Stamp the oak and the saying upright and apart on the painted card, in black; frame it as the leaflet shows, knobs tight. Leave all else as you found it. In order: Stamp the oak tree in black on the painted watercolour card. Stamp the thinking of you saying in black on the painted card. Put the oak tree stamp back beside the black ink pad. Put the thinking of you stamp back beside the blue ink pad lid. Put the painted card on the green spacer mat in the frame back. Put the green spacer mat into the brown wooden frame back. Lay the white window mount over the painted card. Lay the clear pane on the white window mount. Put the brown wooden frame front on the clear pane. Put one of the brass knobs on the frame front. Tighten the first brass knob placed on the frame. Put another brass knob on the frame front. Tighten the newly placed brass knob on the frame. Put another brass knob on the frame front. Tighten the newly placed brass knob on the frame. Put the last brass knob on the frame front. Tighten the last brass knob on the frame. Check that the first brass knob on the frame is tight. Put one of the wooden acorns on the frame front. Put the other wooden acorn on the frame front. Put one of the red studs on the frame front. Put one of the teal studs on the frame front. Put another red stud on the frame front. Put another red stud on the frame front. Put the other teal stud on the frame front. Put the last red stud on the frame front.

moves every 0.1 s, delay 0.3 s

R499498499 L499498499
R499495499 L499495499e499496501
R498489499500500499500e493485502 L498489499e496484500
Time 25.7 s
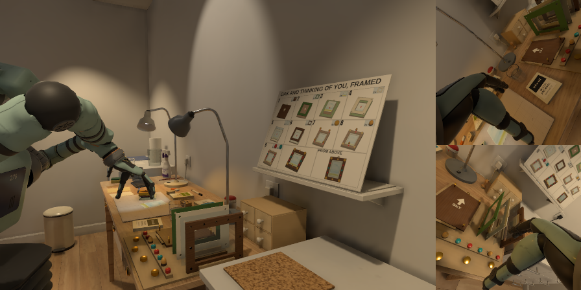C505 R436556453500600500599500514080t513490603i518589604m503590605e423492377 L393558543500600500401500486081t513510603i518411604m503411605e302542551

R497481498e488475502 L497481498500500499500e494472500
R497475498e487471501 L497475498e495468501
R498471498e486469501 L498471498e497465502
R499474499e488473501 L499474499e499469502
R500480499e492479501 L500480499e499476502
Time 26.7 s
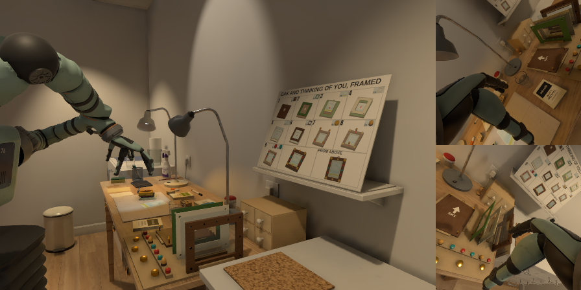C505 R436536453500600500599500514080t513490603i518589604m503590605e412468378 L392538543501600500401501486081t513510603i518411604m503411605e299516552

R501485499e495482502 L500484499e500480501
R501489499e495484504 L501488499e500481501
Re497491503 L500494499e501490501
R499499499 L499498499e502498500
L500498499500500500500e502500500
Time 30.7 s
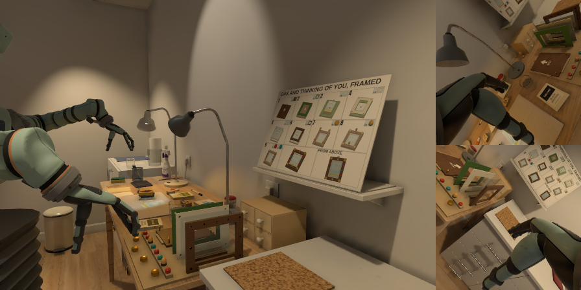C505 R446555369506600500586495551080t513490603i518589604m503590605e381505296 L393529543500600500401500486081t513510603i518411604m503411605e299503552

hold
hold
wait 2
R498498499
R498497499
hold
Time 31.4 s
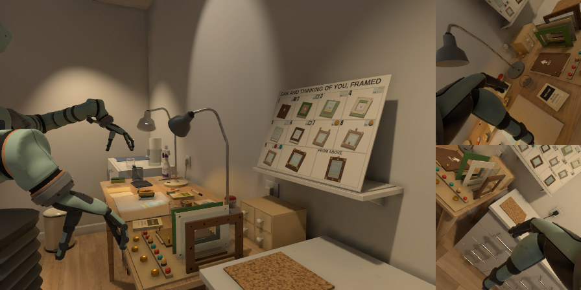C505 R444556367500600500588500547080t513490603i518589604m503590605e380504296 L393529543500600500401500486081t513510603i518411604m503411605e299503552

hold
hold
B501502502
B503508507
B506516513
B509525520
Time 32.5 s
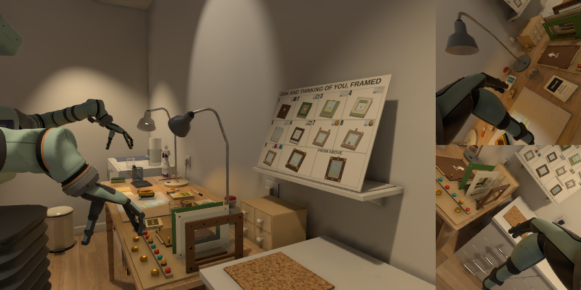C505 R450556390500600500584500554080t513490603i518589604m503590605e395504318 L386529561500600500402500479081t513510603i518411604m503411605e290503566

L498500501500500500500 B520560550
B521563553
L497499501 B521564554
B521564553
B521563551
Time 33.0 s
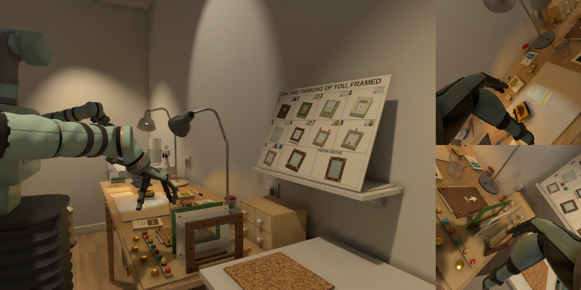C505 R458556445500600500574500568080t513490603i518589604m503590605e417504366 L365529602500600500408500462081t513510603i518411604m503411605e268503591

B520560549
B519556546
B517550542
B515544538
B513538532
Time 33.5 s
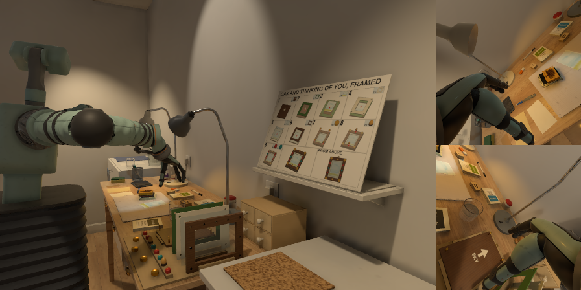C505 R455556509500600500559500581080t513490603i518589604m503590605e430504421 L332530644500600500417500444081t513510603i518411604m503411605e240503612

B511531525
B509522519
B505514512
hold
hold
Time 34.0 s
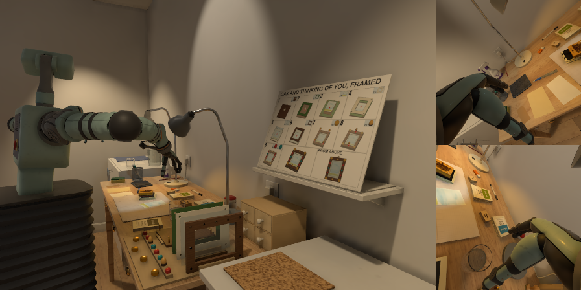C505 R446556547500600500548500588080t513490603i518589604m503590605e433504453 L307529665500600500425500434081t513510603i518411604m503411605e223503621

hold
hold
hold
hold
hold
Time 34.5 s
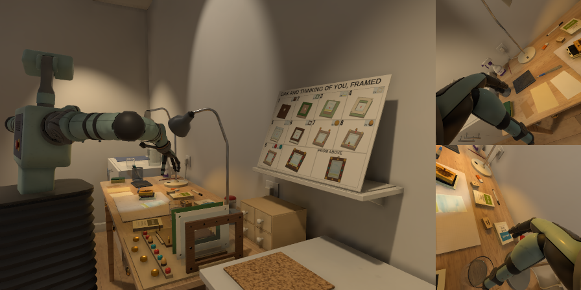C505 R445556550500600500547500588080t513490603i518589604m503590605e433504456 L305529666500600500426500433081t513510603i518411604m503411605e221503622

hold
hold
hold
L507513494500508500500t500498501i500502501m500503500
L515528488500517500500t500495501i500505501m500505500
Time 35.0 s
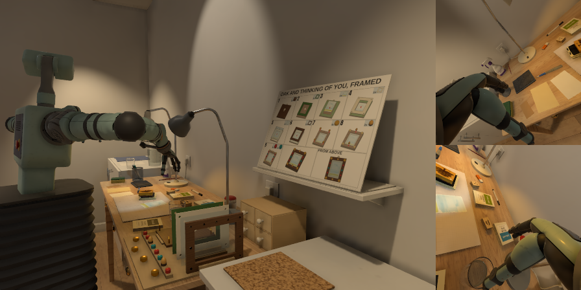C505 R445556550500600500547500588080t513490603i518589604m503590605e433504456 L304529667500600500426500433081t513510603i518411604m503411605e221503622

L519537484500523500500m500505500
L522542482500526500500t500496501i500503501
L523544481500527499500t500499500
L523545481500528499500
L524544481500528499500e518514518
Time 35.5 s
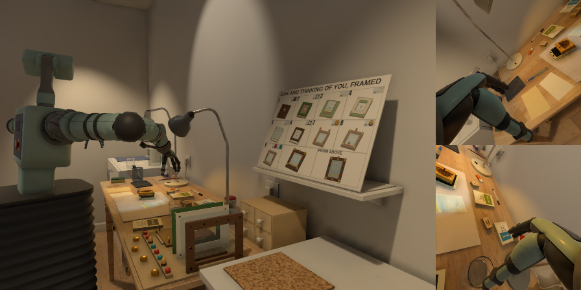C505 R445556550500600500547500588080t513490603i518589604m503590605e433504456 L312543662500600500410500456078t513506604i518416605m503415605e224506625

L524543481500527499500e522525519
L527542481500527499500i500500499e527535519
L532539481500528499500e534545518
L539531482500528499500e542548517
L544525482500527500500i500499500
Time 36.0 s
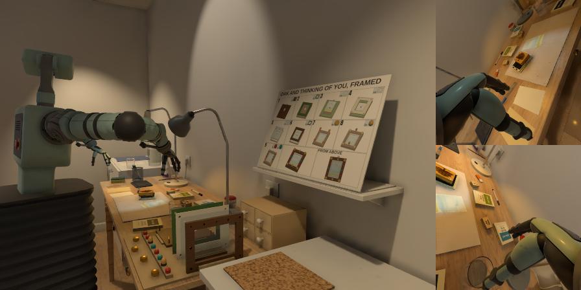C505 R445556550500600500547500588080t513490603i518589604m503590605e433504456 L325568652500600500400500506077t513505604i518416606m503416605e235517635

L548517483500527500500
L551509485500527499500
L553504486501527499500
L553501487501527499500
L553499488500527499500
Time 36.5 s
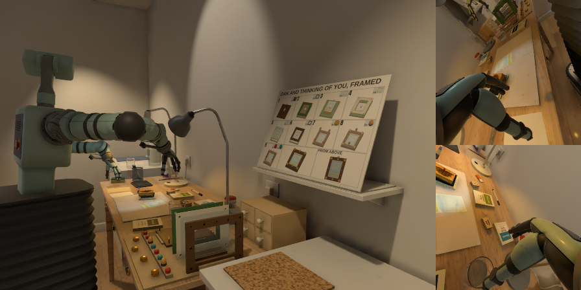C505 R445556550500600500547500588080t513490603i518589604m503590605e433504456 L349584643499600499417500556077t513505604i518416605m503416605e264538644

L552500489500527500500
L552501489501526500500
L550501488501525499500
L540504490501519499500
L527508493501513499500
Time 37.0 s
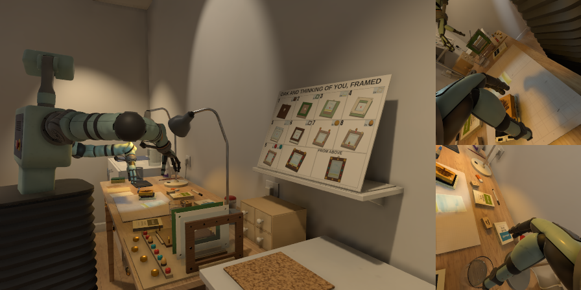C505 R445556550500600500547500588080t513490603i518589604m503590605e433504456 L379586636499600499458501591077t513505604i518416606m503416605e305540644

L513505497501506499500
hold
hold
hold
hold
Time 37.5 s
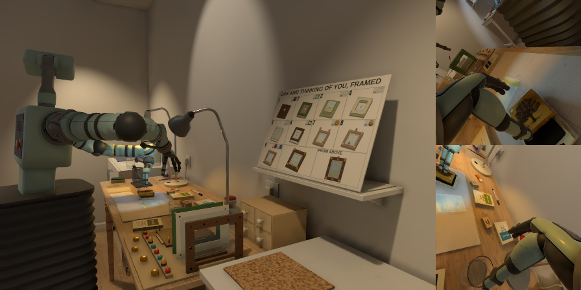C505 R446556550500600500547500588080t513490603i518589604m503590605e433503455 L396589632500600500484500599077t513505604i518416606m503416605e326537637

L499499500500500500500
hold
hold
hold
hold
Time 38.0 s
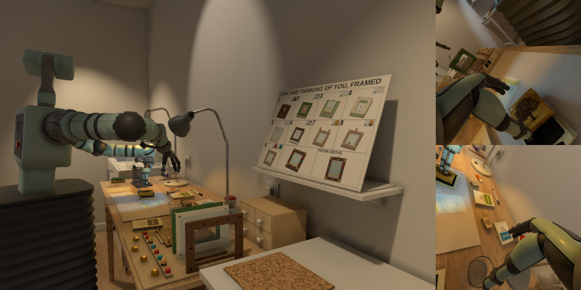C505 R445556550500600500547500588080t513490603i518589604m503590605e433503455 L396589632500600500484500599077t513505604i518416606m503416605e326537637

L497498500
L497497500
hold
L498498499
hold
hold
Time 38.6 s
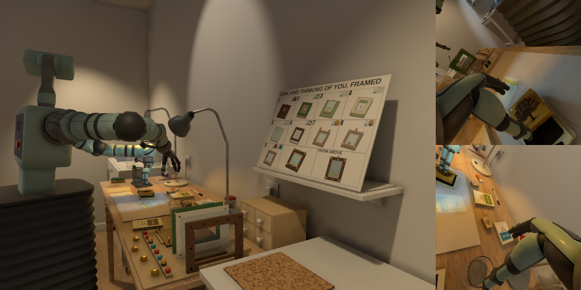C505 R445556550500600500547500588080t513490603i518589604m503590605e433503455 L395588632500600500484500599077t513505604i518416606m503416605e325537637

L499507500
L499516499
L499519499
L499518499
L499516500
L499514500
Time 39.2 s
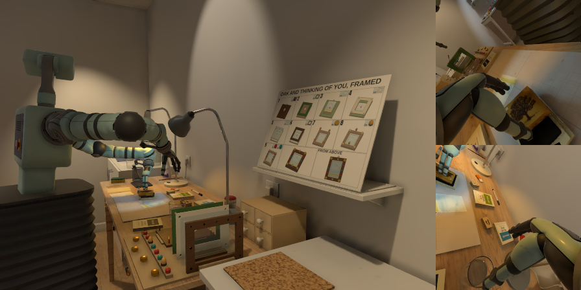C505 R445556550500600500547500588080t513490603i518589604m503590605e433504455 L395595632500600500484500599077t513505604i518416606m503416605e326539635

L498507500
hold
hold
Lt500497500i500502500m500503500
Lt500494500i500504500m500505500
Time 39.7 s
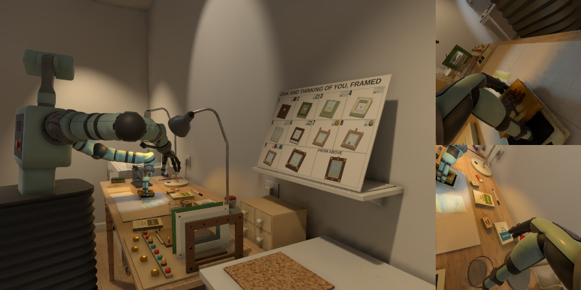C505 R445556550500600500547500588080t513490603i518589604m503590605e433503455 L395601632500600500484500599077t513505604i518416606m503416605e328541632

Li500504500m500505500
Lt500495500i500504500m500505500
Lt500495500i500503500m500505500
Lt500494500i500503500m500505500
Lt500495500i500503500m500505500
Lt499500500i500504500m500501500
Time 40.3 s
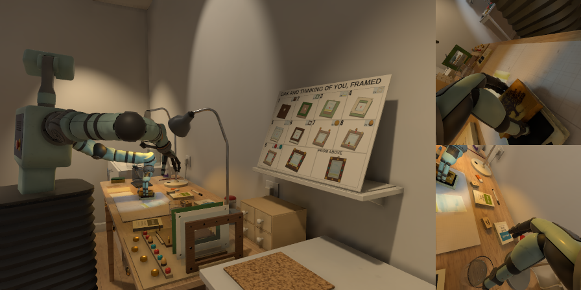C505 R445556550500600500547500588080t513490603i518589604m503590605e433503455 L395601632500600500484500599063t513498604i518422606m504423605e328541632

hold
Lt500496500i500501500m500501500
Lt501486500i500504500m500504500
Lt501478498i500509500m500506499
Lt501477498i500512500m500508499
Li500514500m500509499
Lm500510499
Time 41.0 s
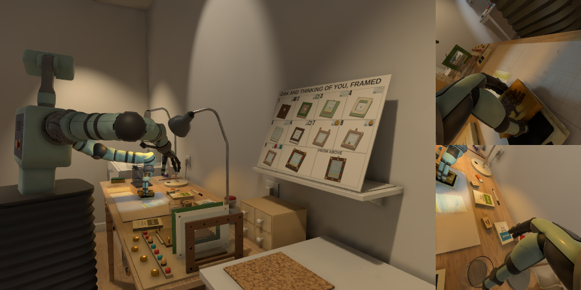C505 R445556550500600500547500588080t513490603i518589604m503590605e433503455 L395601632500600500484500599058t513495604i518424605m504424605e328541632

hold
Lt501478497
L499498500
L500495503500499500500
L501493506
L502496507500498499500
L503500507
L501504504501499500500
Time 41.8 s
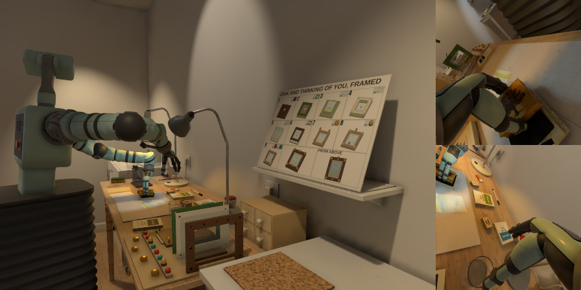C505 R445556550500600500547500588080t513490603i518589604m503590605e433503455 L396600634500600500483500599057t513494604i518425606m504425605e329540632

L499506501
hold
hold
L498503500
hold
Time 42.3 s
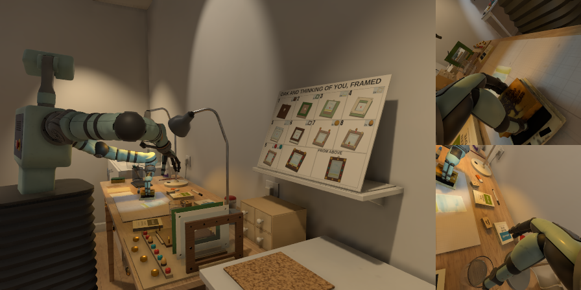C505 R445556550500600500547500588080t513490603i518589604m503590605e433503455 L397601636500600500481500598057t513494604i518425606m504425605e332539631

hold
L498498500
L498493499500499500500
L500485496500496500500
L501477492500492500500
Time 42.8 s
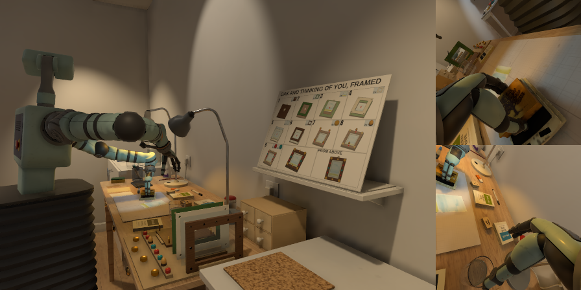C505 R445556550500600500547500588080t513490603i518589604m503590605e433504456 L397601636500600500481500598057t513494604i518425606m504425605e332539631

L501482487500483500500
L503490483500474499500
L504495482499470499500
L504498482499469500500
L505499482499469500500
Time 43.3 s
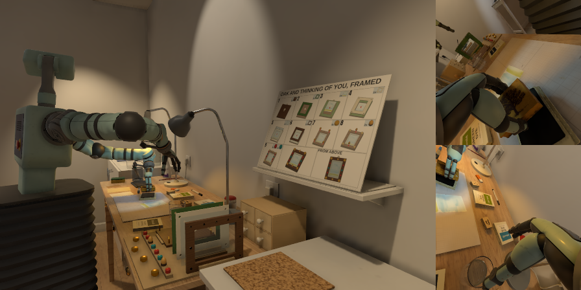C505 R445556550500600500547500588080t513490603i518589604m503590605e433503455 L399594630500600501456499590057t513494604i518425606m503425605e321542636

L505499482499469499500
L505500482500469499500
L504500481500469499500
L504499481500470499500e496515489
L505499482500470499500e501518484
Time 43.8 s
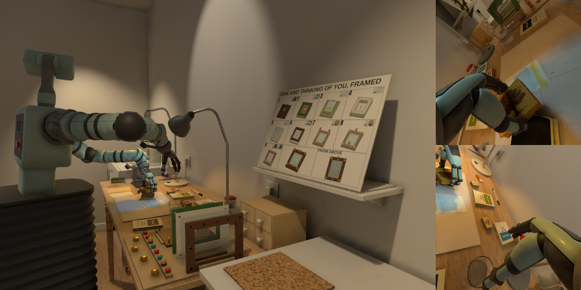C505 R445556550500600500547500588080t513490603i518589604m503590605e433504455 L402594620499600501413499549057t513494604i518425606m503425605e310548637

L505499482500469500500e505519480
L505500481500469500500
L505499481500469499500
L505499481500469500500
L505500482501469500500
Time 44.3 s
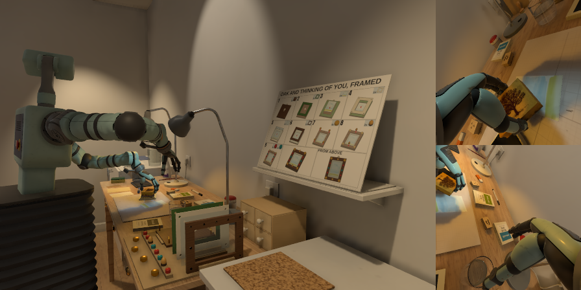C505 R445556550500600500547500588080t513490603i518589604m503590605e433504455 L405594610500600500400500492057t513494604i518425606m503425605e311558628

L504500483501472500500e519508472
L502499489501483501500e514500488
L500498497501494500500e506498497
L499499500500499500500
hold
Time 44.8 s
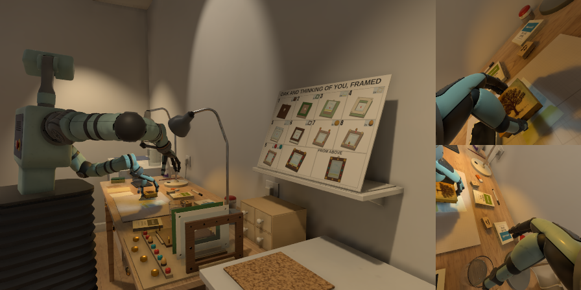C505 R446556550500600500547500588080t513490603i518589604m503590605e433504456 L408594601500600500417500445057t513494604i518425606m503425605e319564614

hold
hold
hold
hold
hold
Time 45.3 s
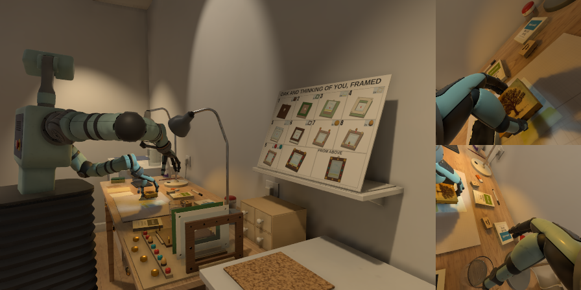C505 R445556550500600500547500588080t513490603i518589604m503590605e433504456 L408594601500600500417500444057t513494604i518425606m503425605e319564613

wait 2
L499509500
L498519499500499500500
L498520499
L498517499
L498513500
L498509500
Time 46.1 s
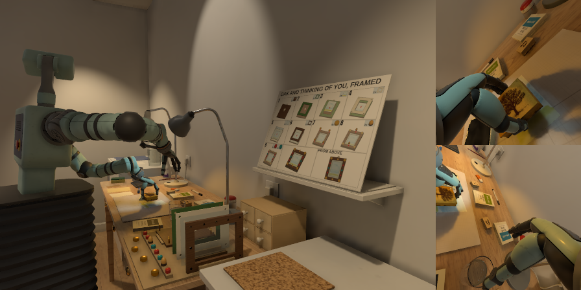C505 R445556550500600500547500588080t513490603i518589604m503590605e433504456 L408600601500600500418500443057t513494604i518425606m503425605e318565613

L499504500
hold
hold
hold
hold
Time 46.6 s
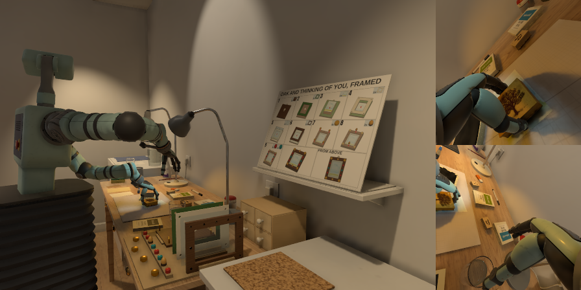C505 R445556550500600500547500588080t513490603i518589604m503590605e433504456 L408605601500600500418501443057t513494604i518425606m503425605e318565612

hold
R495505513500502500500t500505501i500495501m500494500 L498499501
R490514527500505500500t500511501i500489501m500489500 L498493501
R488519536500507500500i500488501m500488500 L498480501500502500500
R485520540500507499500t500512500i500488500m500488500 L496467503500505500500e500494511
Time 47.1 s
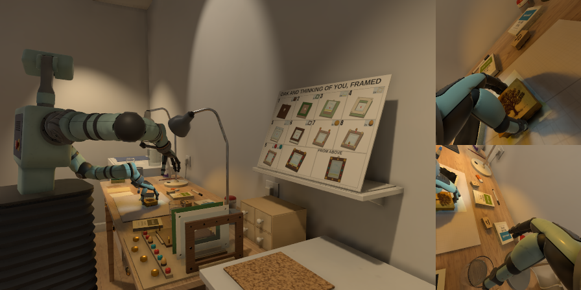C505 R445557552500600500548500588080t513490604i518588605m503589605e434506458 L408605601500600500418500443057t513494604i518425606m503425605e318565612

R484521541500507499500t500503500i500499500m500499500 L486465514500511500500e489491525
R484522542501508499500t500514500i500492500m500495500 L475470525500517500500t502478498i499513500e475488536
R483522543501508499500t500504500i500497500m500496500 L467479532499519500500e464485541
R485522542500508500500t500504500 L464487536499520500500
R492523541500508499500t500504500i500498500m500498500 L463490538500520500500
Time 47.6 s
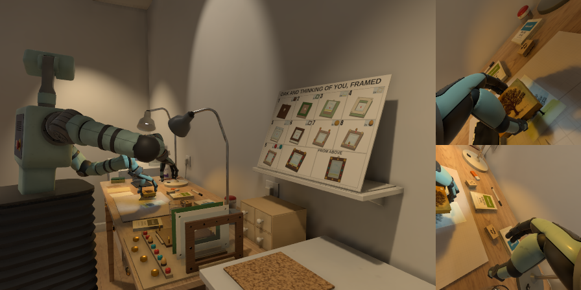C505 R438570574500600500560500580058t513504605i518575606m503576605e439526482 L403591607500600501409501458057t513494604i518425606m503425605e312562622

R502524538501507499500t501515498i500491499m500496499 L463490538500520501500
R520520528501507500500t500502500i500499500m500499500 L463490537500520501500
R537516517501508499500t500496500m500499500 L464490537499520500500
R545515509501508499500 L464490537499520500500
R543515505501507499500 L463490538500520501500
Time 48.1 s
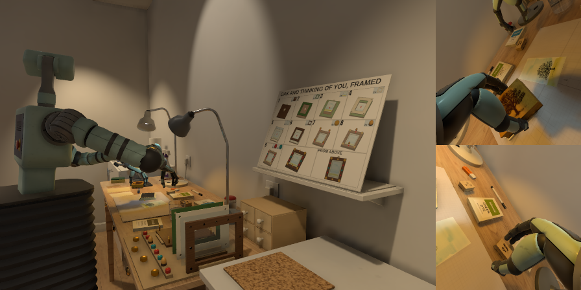C505 R438583595499600499571501571038t513517604i518566605m504570605e434537504 L383586628500600501400500495057t514494605i517425606m503425605e288549641

R531518502501506499500 L464490538500520501500e473476508
R517520501501504499500 L464490538500520500500t500478497m501509499e478482504
R507513499t500499500 L464490538500520500500
L464490537499520500500
L464490536499520500500
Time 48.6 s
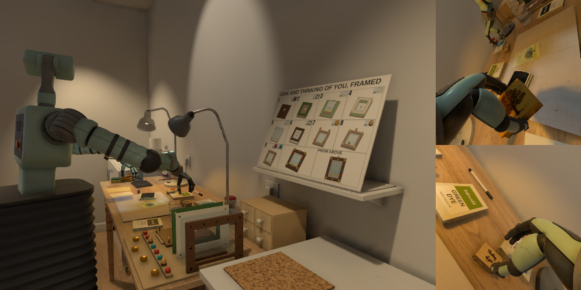C505 R457593599500600499579501562048t513509604i518570606m504570605e432539511 L363581649500600501406500533057t514494605i517425606m503425605e269535647

L465490535500519500500
L471492530501516501500
L478494523500512501500
L488495512500507500500
L496496503
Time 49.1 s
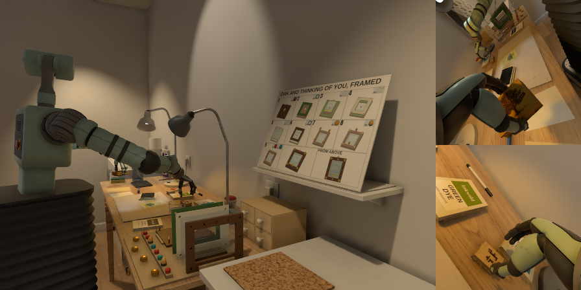C505 R457595599501600500579500562048t513509605i518570606m504570605e431539510 L344577668501600500423500564057t514494604i517425606m504425605e265528649

hold
Lt499478497
hold
hold
hold
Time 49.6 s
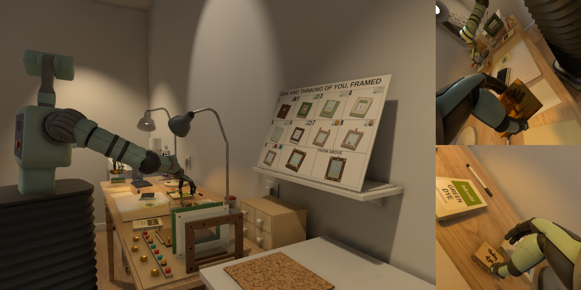C505 R457595599501600500579500562048t513509604i518570606m504570605e431539510 L341576671501600500427501569057t514494604i517425606m504425605e266527649

hold
L500498497
hold
hold
hold
R500506498t500502500i500499500
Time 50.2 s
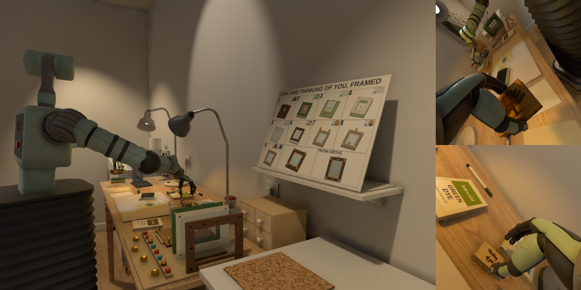C505 R457595599500600500579500562048t513509604i518570606m504570605e431539510 L341576671501600500427501569057t512494604i517425606m504425605e266527649

R499515498501500501500t500510500i500494500m500497500
R499518498t500503500i500499500m500499500
R499517498t501510499i500493499m500496500
R499516498500499500500t500497500i500501500m500499500
R500513499
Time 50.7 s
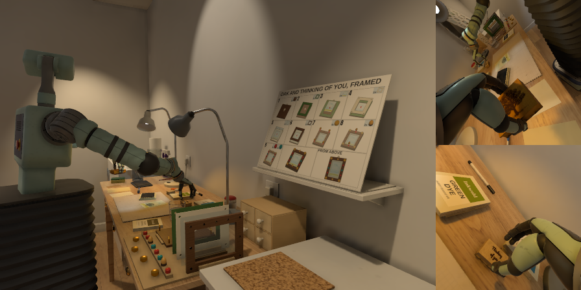C505 R457600599499600500579500562041t513514605i518566606m504569605e430542511 L341576671501600500427501569057t512494604i517425606m504425605e266527649

R500507499
Lt502478498
R500501498
hold
Rt500503500i500497500m500498501
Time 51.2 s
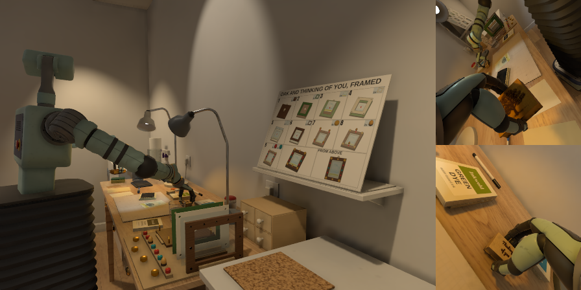C505 R457606599500600500578500562043t513512605i518567606m504567605e428544512 L341576671501600500427501569057t513494604i517425606m504425605e266527649

Rt500505500i500495500m500496501
Ri500495500m500496500
Rt500505500i500494500m500495500
Rt500504500i500494500m500494500
Rt500504500i500494500
Rt500499500i500499500m500495500
